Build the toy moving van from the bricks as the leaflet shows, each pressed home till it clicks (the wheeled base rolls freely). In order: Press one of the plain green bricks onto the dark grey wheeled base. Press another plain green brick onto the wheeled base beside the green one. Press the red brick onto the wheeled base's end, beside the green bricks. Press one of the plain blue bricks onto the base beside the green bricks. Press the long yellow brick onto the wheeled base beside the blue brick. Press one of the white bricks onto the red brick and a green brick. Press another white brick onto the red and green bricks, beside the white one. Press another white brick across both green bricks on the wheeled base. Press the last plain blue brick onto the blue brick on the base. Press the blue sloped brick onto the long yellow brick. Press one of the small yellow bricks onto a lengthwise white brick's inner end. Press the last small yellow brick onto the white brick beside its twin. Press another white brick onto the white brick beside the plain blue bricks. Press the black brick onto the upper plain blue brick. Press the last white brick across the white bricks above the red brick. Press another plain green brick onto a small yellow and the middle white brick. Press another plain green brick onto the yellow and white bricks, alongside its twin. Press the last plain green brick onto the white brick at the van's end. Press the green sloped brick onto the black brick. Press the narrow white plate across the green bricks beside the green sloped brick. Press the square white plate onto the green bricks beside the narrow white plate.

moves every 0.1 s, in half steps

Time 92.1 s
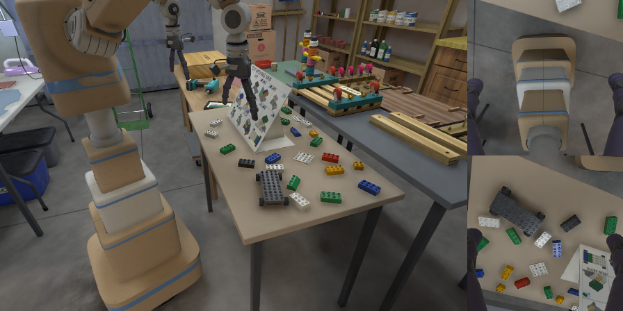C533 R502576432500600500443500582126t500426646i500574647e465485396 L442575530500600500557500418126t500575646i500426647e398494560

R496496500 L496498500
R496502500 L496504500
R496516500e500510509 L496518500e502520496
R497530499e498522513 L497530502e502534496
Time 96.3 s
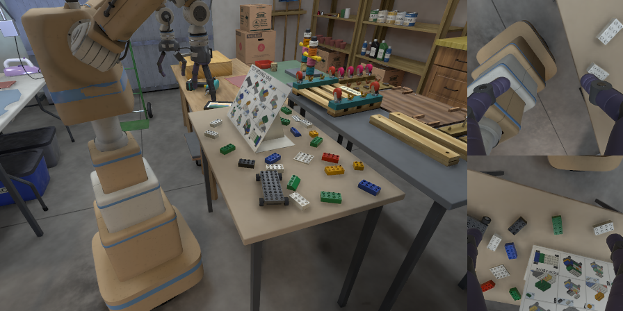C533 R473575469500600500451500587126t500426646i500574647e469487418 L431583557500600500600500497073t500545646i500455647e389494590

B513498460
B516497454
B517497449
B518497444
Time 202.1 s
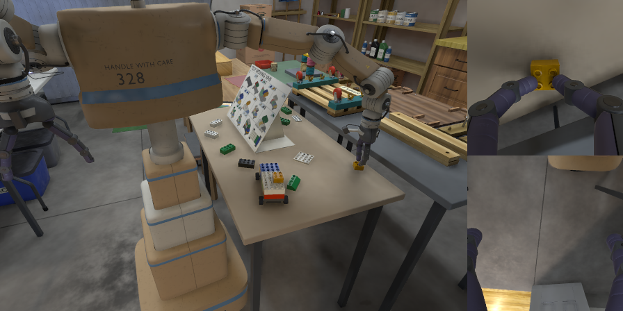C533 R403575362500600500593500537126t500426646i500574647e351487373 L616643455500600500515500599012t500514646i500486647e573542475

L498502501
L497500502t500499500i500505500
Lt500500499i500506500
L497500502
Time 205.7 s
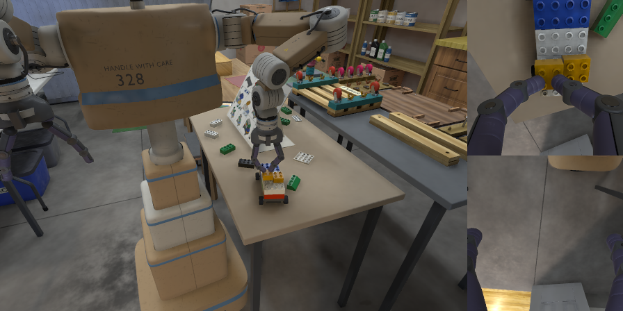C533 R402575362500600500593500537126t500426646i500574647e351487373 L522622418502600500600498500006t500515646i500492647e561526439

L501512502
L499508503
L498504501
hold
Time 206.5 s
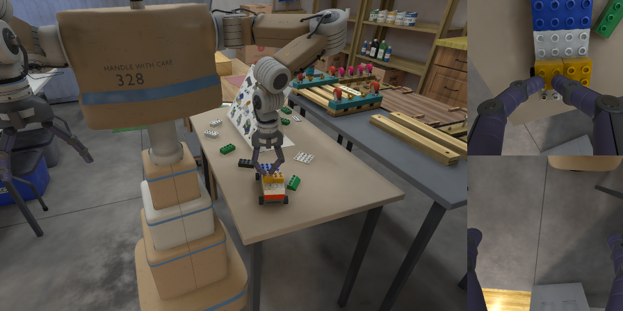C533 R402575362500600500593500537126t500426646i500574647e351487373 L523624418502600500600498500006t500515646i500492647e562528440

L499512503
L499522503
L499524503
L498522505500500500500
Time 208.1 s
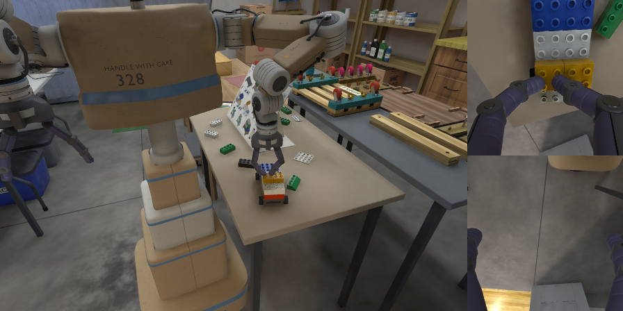C533 R402575362500600500593500537126t500426646i500574647e351487373 L523625418503600499600497500007t500515646i500492646e561529439

L500484504500502500500t500502500i500490500
L502472508501508502500t500505500i500489501
L509472525502518503500t500516500i500482500
L514478538500526504500t500526500i500474500e524482542
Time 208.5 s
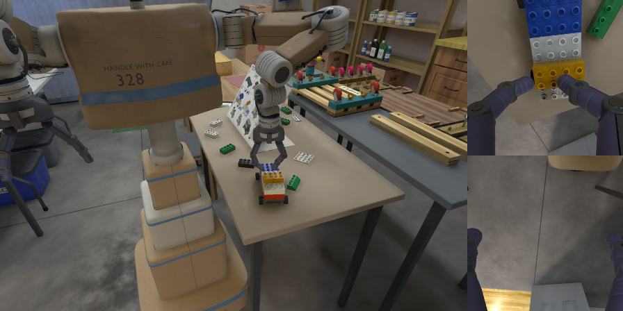C533 R402575362500600500593500537126t500426646i500574647e351487373 L524621421501600500600499491031t500525646i500477646e563527443

L511486531499520503500t500525500i500475500
hold
Li500491500
hold
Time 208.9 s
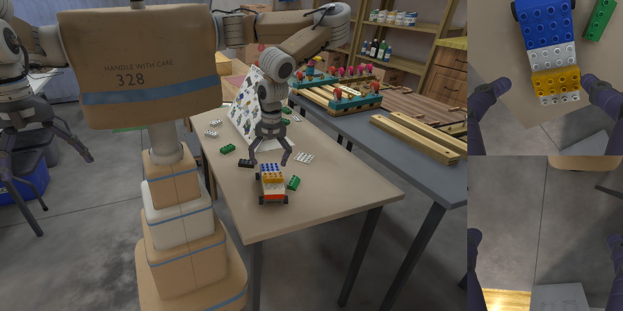C533 R402575362500600500593500537126t500426646i500574647e351487373 L525620424500600500599500485073t500545646i500456647e566525446

hold
L499498503
B500499502
B501496509
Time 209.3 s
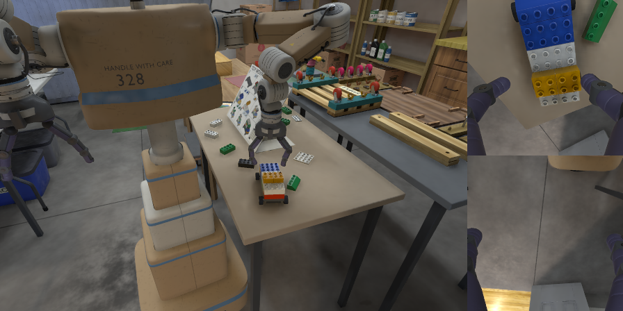C533 R402575362500600500593500537126t500426646i500574647e351487373 L525620424500600500599500485074t500545646i500455647e565525447

B503492519
B505488530
B507484540
B508480549
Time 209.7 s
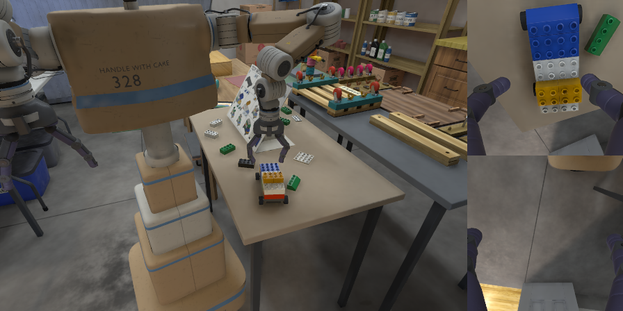C533 R407575356500600500590500545126t500426646i500574647e355487362 L524620428500600500600500493074t500545646i500455647e562525454

B509477556
B510475562
B512472569
B513470575
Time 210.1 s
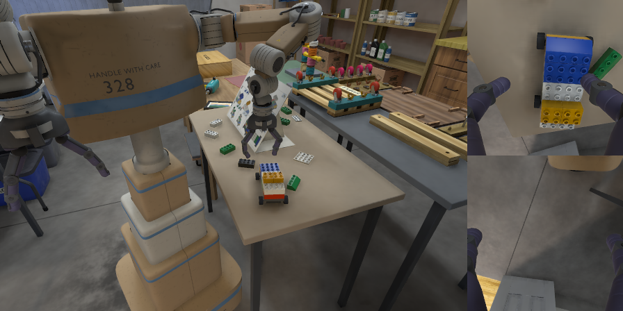C533 R418575344500600500580500560126t500426646i500574647e366487341 L520620437500600500599500512074t500545646i500455647e553525470

B514469579
B514468581
B514467582
B514467581
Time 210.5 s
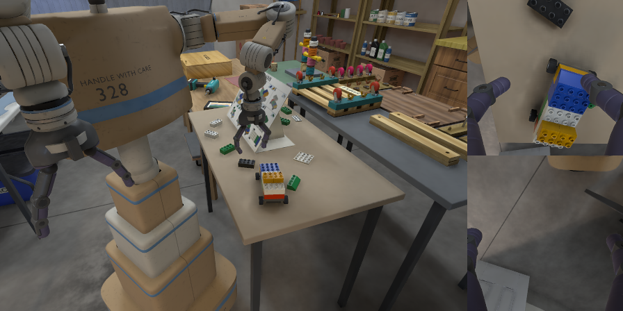C533 R439575332500600500561500579126t500426646i500574647e387487318 L512620448500600500592500538074t500545646i500455647e537525487

B514469578
B513471574
B512472570
B510474563
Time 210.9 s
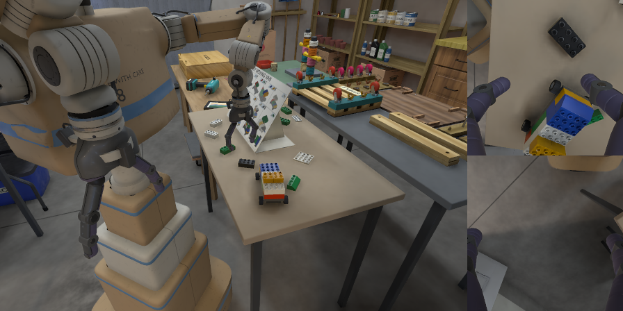C533 R455575326500600500544500590126t500426646i500574647e410487300 L505620454500600500583500555074t500545646i500455647e519525499

B509477558
B508481548
B507484541
B505488530
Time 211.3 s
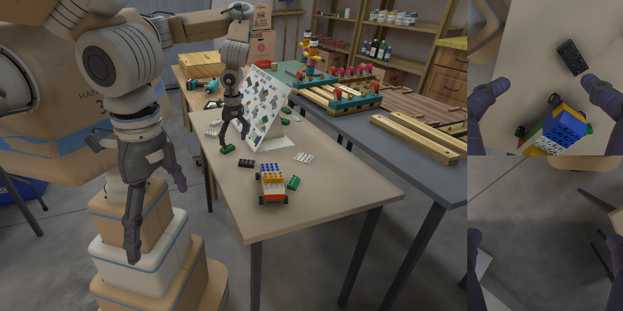C533 R469575324500600500530500595126t500426646i500574647e428487292 L498620459500600500574500567074t500545646i500455647e505525505

B503491520
B501496509
hold
hold
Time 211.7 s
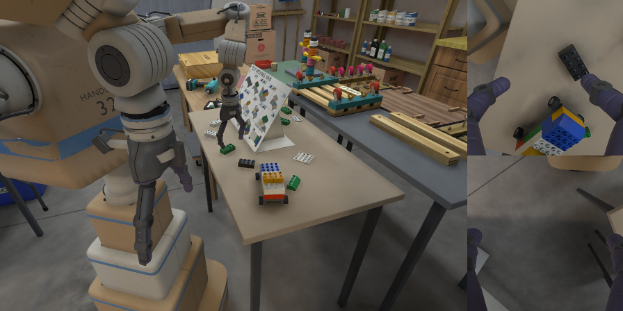C533 R472575324500600500526500596126t500426646i500574647e432487290 L496620460500600500571500570074t500545646i500455647e502525506

hold
hold
hold
L493504532500508500500
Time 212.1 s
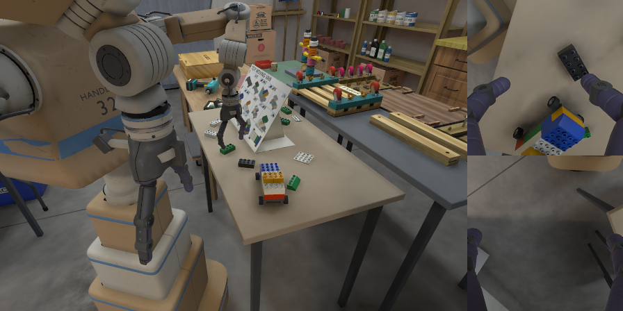C533 R472575324500600500526500596126t500426646i500574647e432487290 L496620460500600500572500569074t500545646i500455647e502525506

L488510564500518500500
L482516590500532500500
L481520605500546500500
L481520612500560500500
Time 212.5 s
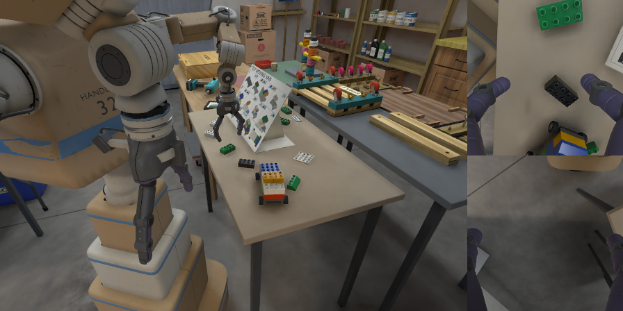C533 R472575324500600500526500596126t500426646i500574647e432487290 L493624480500600499588500547074t500545646i500455647e490529524

L480520610502568499500
L471520606502574499500
L462520600502576499500
L451520597502576499500
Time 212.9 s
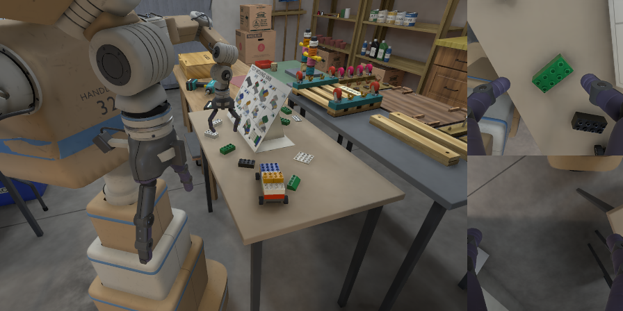C533 R472575325500600500526500596126t500426646i500574647e432487290 L487628500500600499600500502074t500545646i500455647e465533542

L443520594502574499500
L440518594502568499500
L441520591502560499500
L452528573500546500500
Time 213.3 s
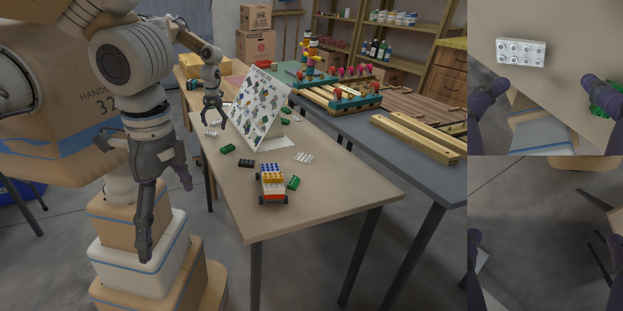C533 R472575325500600500526500596126t500426646i500574647e432487290 L474634523500600500587500451074t500545646i500455647e438535547

L463536553500532500500
L480534530502518499500e483510498
L491526512502508499500e499512498
L497514502e503506501
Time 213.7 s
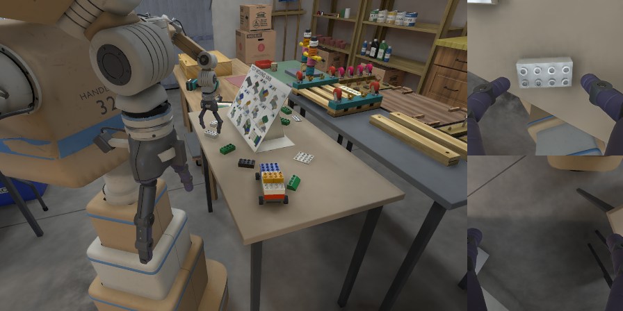C533 R472575325500600500526500596126t500426646i500574647e433487290 L470641529500600500580500441074t500545646i500455647e433537547

Le505496502
hold
hold
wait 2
L498496497
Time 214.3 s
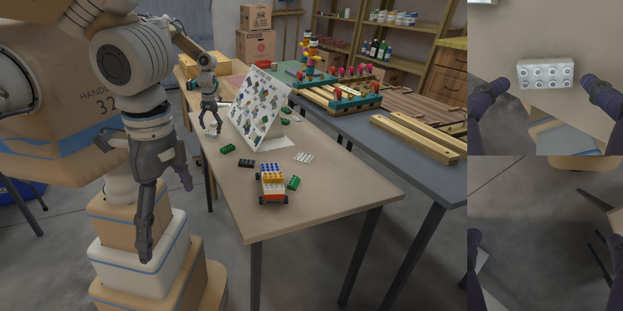C533 R472575325500600500526500596126t500426646i500574647e433487290 L470642529500600500581500441074t500545646i500455647e433536547

L499496494
hold
hold
hold
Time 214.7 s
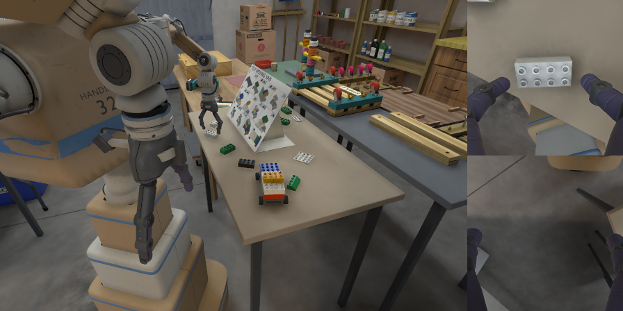C533 R472575325500600500526500596126t500426646i500574647e433487290 L470642528500600500581500441074t500545646i500455647e434536547

L498512501
L498524504t500495500i500505500e530496499
L499522503e529490502
L498514501t500495500e523492501
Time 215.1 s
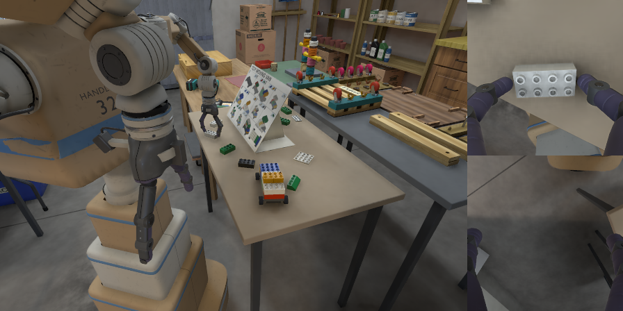C533 R472575325500600500527500596126t500426646i500574647e433487290 L470646529500600500581500441068t500542646i500458647e438535547

L497506499t500495500i500505500e516494500
L496502498t500495500i500505500e510494501
Lt500495500i500505500e511498499
L499494498t500495499i500508499
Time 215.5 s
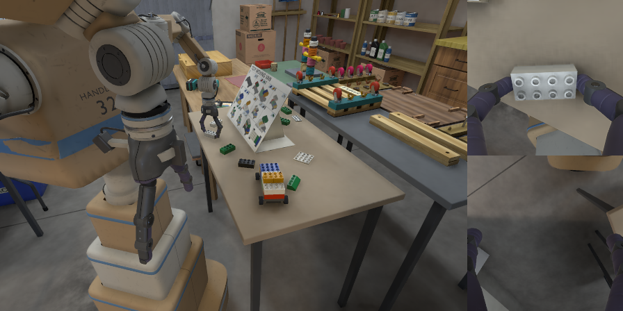C533 R472575325500600500527500596126t500426646i500574647e432487290 L470647529500600500581500441060t500538646i500461647e441534547

L500480496t500483496i500526494e499488503
L505464488t500472492i500542486
L518458462500496500500t500469491i500546483
L534458435500494500500t500468490i500546482
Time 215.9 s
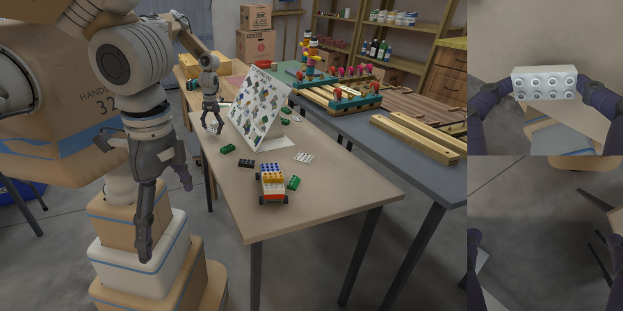C533 R472575325500600500527500596126t500426646i500574647e432487290 L472641525500600500581500442057t500537646i500463646e441532547

L548464411500490500500i500546482
L557468397500486500500t500468490
L561470388500482500500
L561470388500478500500
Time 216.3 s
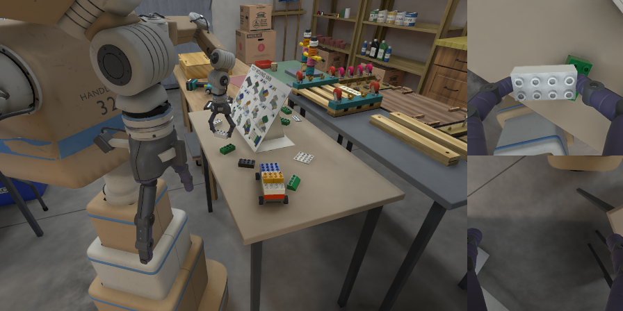C533 R472575325500600500527500596126t500426646i500574647e433487290 L486634501500600500587500451057t500536646i500463646e462535543

L560470390500476500500e633498430
L559470389500474500500
L558470391500474500500
L558470387500474500500
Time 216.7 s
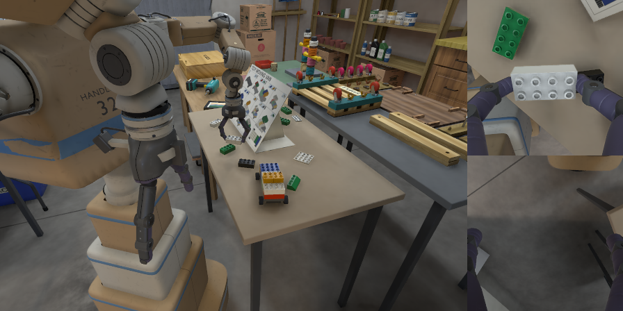C533 R472575324500600500527500596126t500426646i500574647e432487290 L498629480500600500594500466057t500536646i500463646e488534526

L559470389500474500500
L561470388498474501500e569480394
L560470390497476499500e556478395
L561468388499476498500e546468387
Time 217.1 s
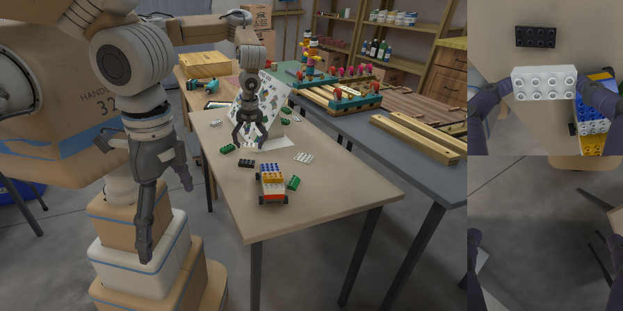C533 R472575324500600500527500596126t500426646i500574647e432487290 L511623456500600500599500484057t500536646i500463646e503530503

L559470389499480498500e534468382
L557474394499484498500e522482389
L552482401499488498500
L542496419500490500500
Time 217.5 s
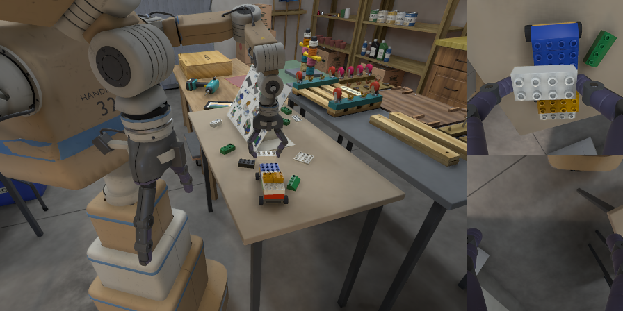C533 R472575324500600500527500596126t500426646i500574647e432487290 L525618431500600500600500498057t500536646i500463646e509525479

L527512450
L511526482
L502518499
L499506503
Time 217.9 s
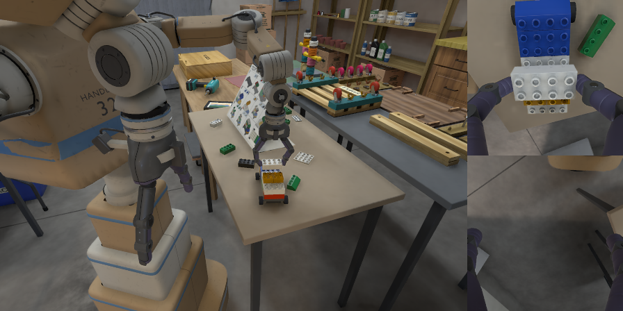C533 R472575324500600500526500596126t500426646i500574647e432487290 L528622426500600501600500500057t500536646i500463646e509528470

hold
L499498503499500498500
hold
hold
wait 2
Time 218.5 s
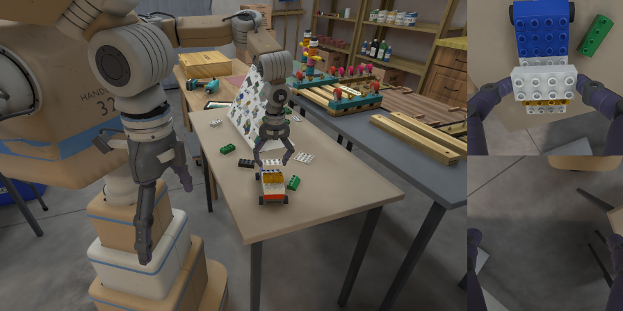C533 R472575324500600500527500596126t500426646i500574647e432487290 L528622426500600500600500500057t500536646i500463646e509529471

L496498505
hold
hold
L497496502
hold
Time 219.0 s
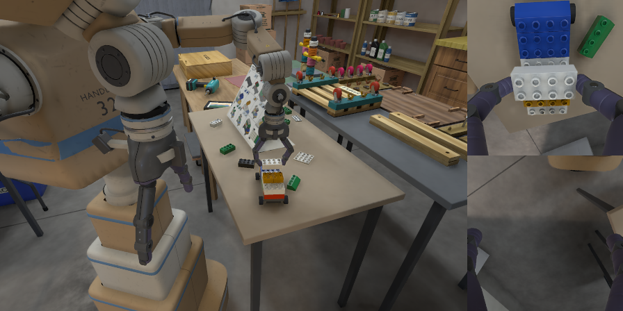C533 R472575324500600500526500596126t500426646i500574647e432487290 L528622427500600500600500500057t500536646i500463646e509529471

hold
L499512503
L499524503501500502500
L497526499
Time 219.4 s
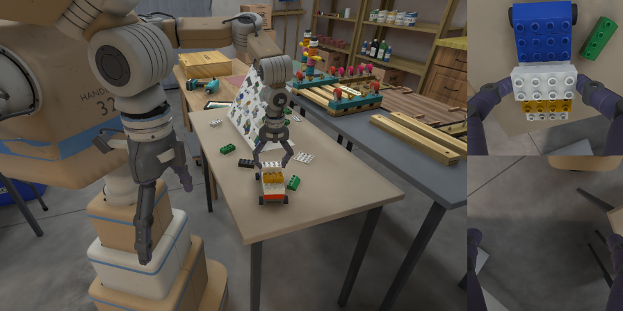C533 R472575324500600500527500596126t500426646i500574647e432487290 L528625427500600500600500500057t500536646i500463646e509530470

L496520498
L496516500
L497510502
L501504502
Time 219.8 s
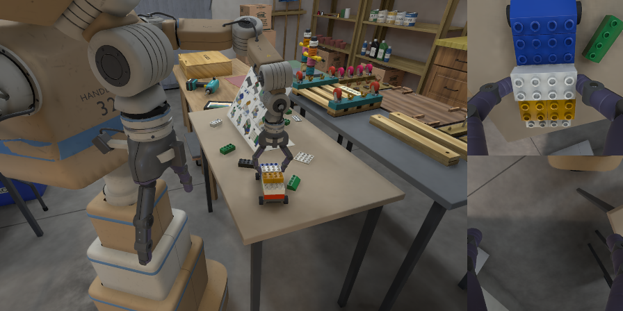C533 R472575324500600500526500596126t500426646i500574647e432487290 L528629426499600501600501500057t500536645i500463646e509533469

L505502502
L501502502
L497502502
L498512504
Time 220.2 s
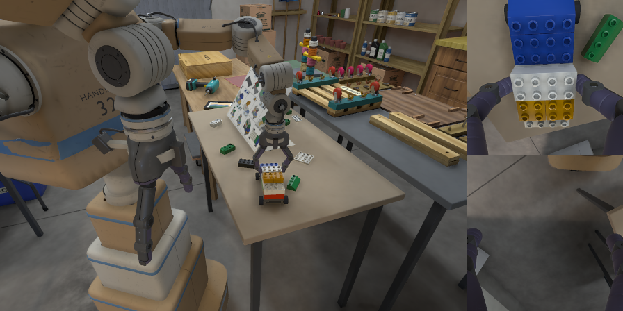C533 R472575324500600500526500596126t500426646i500574647e432487290 L528629426499600500600501500056t500536645i500463646e509533469

L498520504
L496526505
L496526505500500500500
L496514505
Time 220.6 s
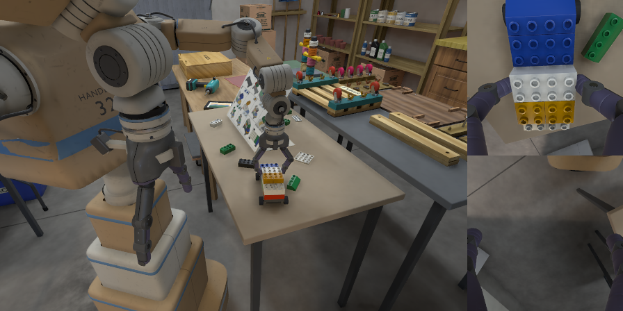C533 R471575324500600500526500596126t500426646i500574647e432487290 L528630426500600500600500500056t500535645i500462646e509534469

L497504506
hold
hold
hold
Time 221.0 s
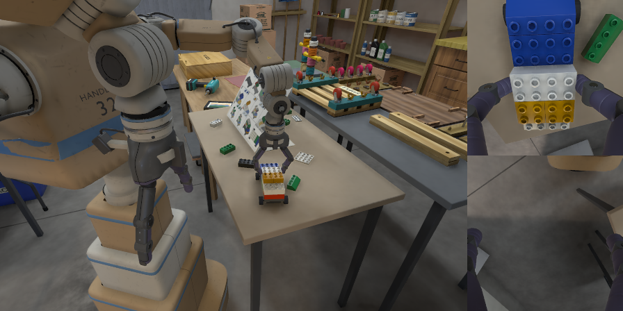C533 R472575324500600500527500596126t500426646i500574647e432487290 L528630426500600500600500500056t500535645i500462646e509534469

hold
hold
L496504505t500476494i500536490
L496502505t500492499i500513499
L497500502t500501500i500499500
